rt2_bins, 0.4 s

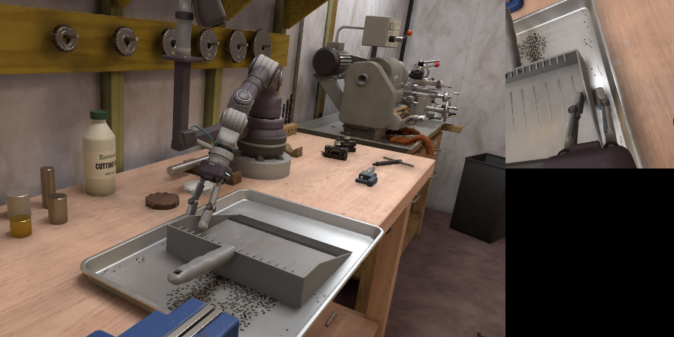R 128 -439 41, 2 -54 -84, -100 1 -3, 21. Camera 554 -998 353, -48 83 -29, 85 52 8

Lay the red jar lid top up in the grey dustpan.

0 117 142 151 123 131 95 86
